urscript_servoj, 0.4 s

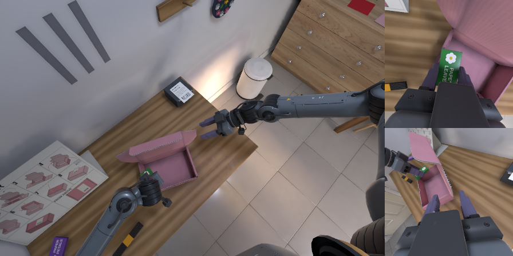R joints 67 58 -116 97 -5 22 61, 444 -168 201, 18 81 -56, 93 -32 -17, 50. L joints 8 29 -51 109 -41 -81 111, 350 117 117, 33 10 -94, 27 -96 -1, 48. Torso joints 579. Base. Camera 212 -21 926, 34 -14 -93, -38 -93 0
servoj([1.1766, 1.0136, -2.0166, 1.6943, -0.0911, 0.3853, 1.0682]) # right
rq_move(120) # right
servoj([0.1438, 0.5140, -0.8941, 1.9023, -0.7129, -1.4219, 1.9373]) # left
rq_move(125) # left
set_torso([0.579])
set_base([0.000, 0.000, 0.0000])

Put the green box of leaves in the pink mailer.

servoj([1.1749, 1.0127, -2.0170, 1.6936, -0.0899, 0.3855, 1.0677]) # right
servoj([0.3476, 0.3240, -1.1113, 1.7002, -0.7238, -1.3601, 1.8450]) # left
rq_move(151) # left
set_base([0.000, 0.000, 0.0001])
